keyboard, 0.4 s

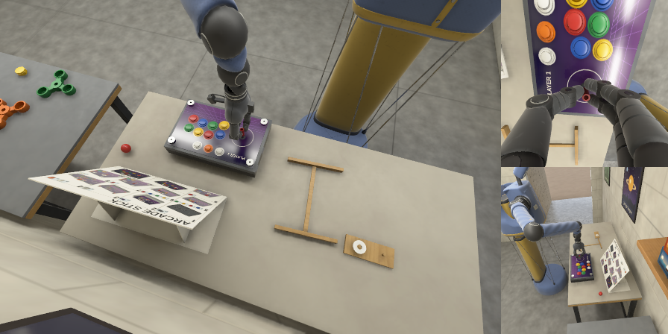R -43 659 422, 0 100 1, 27 -1 96, 1, tips 0 -12 176, 15 8 177, -15 15 178. Base. Camera 765, -1 92 40, 100 1 0

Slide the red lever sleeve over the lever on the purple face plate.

> d1 f13 x1
